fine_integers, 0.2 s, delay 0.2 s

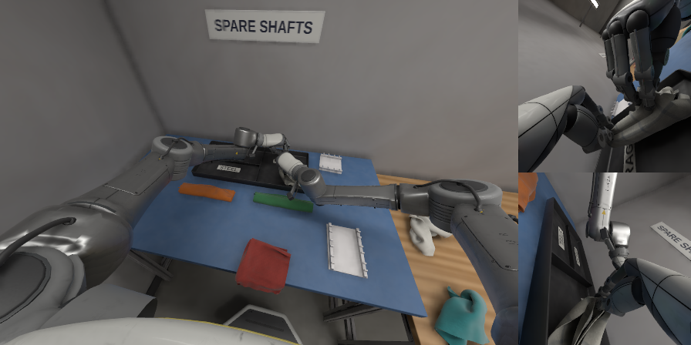R 716 30 89, 68 6 -73, 43 77 47, 0, tips 17 44 135, 27 56 136, 8 55 137, -11 51 132. L 813 29 83, 33 -45 -83, -18 83 -53, 0, tips 17 -38 133, 25 -50 134, 6 -50 135, -11 -51 131. Base. Head 12 46. Camera 137 17 634, 68 14 -72, 21 -98 0
71607,2996,8942,7959,22909,3987,0,1731,4368,13522,2664,5586,13627,845,5531,13705,-1115,5121,13168,81347,2939,8293,-3845,27412,-7504,0,1650,-3756,13315,2461,-5030,13444,596,-4989,13488,-1112,-5135,13119,0,0,0,2094,8018

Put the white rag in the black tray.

71651,5519,6339,7604,23324,3757,0,2359,8670,11146,1853,3064,12346,487,3928,12803,-1115,5138,13176,81482,5246,5784,-3989,27222,-7528,41,2047,-7339,11519,1768,-2952,12327,566,-3978,12847,-1111,-5151,13127,0,1,1,2094,8009
